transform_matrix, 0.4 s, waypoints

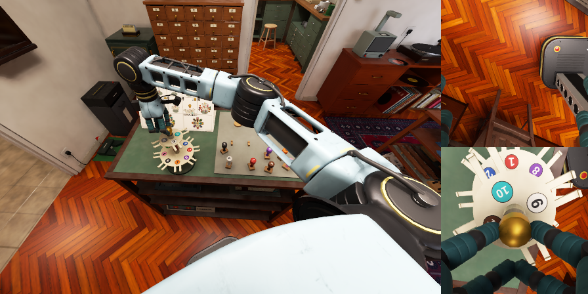R 553 -6 235, 0 0 -100, -95 31 0, 21, tips 18 -18 130, 19 19 130, -19 6 126, -19 -5 126. L 292 451 398, 0 0 -100, 0 -100 0, 112, tips 19 66 131, 19 -66 131, -19 -66 131, -19 66 131. Base. Head -26 52. Camera 121 -30 622, 55 -27 -79, -44 -90 0
right matrix: -0.309 -0.951 -0.005 0.553 -0.951 0.309 0.000 -0.006 0.002 0.005 -1.000 0.235; gripper: 0.021; thumb: 0.018 -0.018 0.130; index: 0.019 0.019 0.130; middle: -0.019 0.006 0.126; ring: -0.019 -0.005 0.126
left matrix: 1.000 -0.002 -0.005 0.292 -0.002 -1.000 0.002 0.451 -0.005 -0.002 -1.000 0.398; gripper: 0.112; thumb: 0.019 0.066 0.131; index: 0.019 -0.066 0.131; middle: -0.019 -0.066 0.131; ring: -0.019 0.066 0.131
base: 0.000 0.000 0.000
head: -0.451 0.916

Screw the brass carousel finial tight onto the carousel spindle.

right matrix: -0.981 -0.196 -0.002 0.566 -0.196 0.981 -0.003 -0.020 0.003 -0.003 -1.000 0.235; gripper: 0.006; thumb: 0.018 0.002 0.121; index: 0.019 -0.011 0.115; middle: -0.019 -0.010 0.117; ring: -0.019 0.011 0.116
left matrix: 1.000 -0.002 -0.005 0.292 -0.002 -1.000 0.002 0.450 -0.005 -0.002 -1.000 0.398
